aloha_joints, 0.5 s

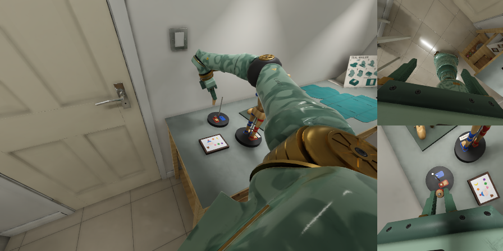R joints 108 61 -110 58 -140 119 84, 480 -616 188, -25 -32 -91, -78 62 0, 19. L joints 144 43 -110 108 162 -114 97, 418 200 380, 0 0 -100, 0 -100 0, 110. Torso joints 308. Base. Head -46 42. Camera 136 -60 550, 52 -53 -67, -72 -70 0
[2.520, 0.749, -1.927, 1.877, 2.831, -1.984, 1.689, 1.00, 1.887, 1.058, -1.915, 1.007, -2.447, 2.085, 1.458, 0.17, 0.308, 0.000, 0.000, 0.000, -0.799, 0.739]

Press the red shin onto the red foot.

[2.520, 0.750, -1.927, 1.877, 2.831, -1.984, 1.690, 1.00, 1.707, 1.042, -1.840, 0.976, -2.380, 1.917, 1.579, 0.00, 0.308, 0.000, 0.000, 0.000, -0.799, 0.739]
